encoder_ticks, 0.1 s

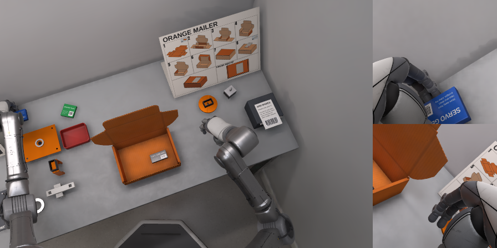R joints 17 34 -14 127 46 -89 3, 551 -233 934, 0 0 -100, 77 64 0, 48, tips 13 18 134, 26 82 135, 7 83 135, -11 43 72. L joints 25 31 10 67 16 -63 14, 673 602 797, -2 -1 -100, -90 -43 2, 46, tips 14 -20 134, 26 -81 135, 7 -83 135, -11 -44 66. Torso joints 769. Base. Camera 210 -139 2099, 32 0 -95, 1 -100 0
2238,2440,1892,3498,2567,1036,2081,48,13,18,134,26,82,135,7,83,135,-11,43,72,2332,2396,2164,2810,2232,1328,2207,46,14,-20,134,26,-81,135,7,-83,135,-11,-44,66,769,0,0,2048

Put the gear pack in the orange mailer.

2238,2440,1892,3498,2567,1037,2080,48,13,18,134,26,82,135,7,84,135,-11,43,72,2333,2400,2167,2832,2233,1305,2210,32,14,-36,131,25,-73,134,6,-73,133,-11,-45,63,769,0,0,2048
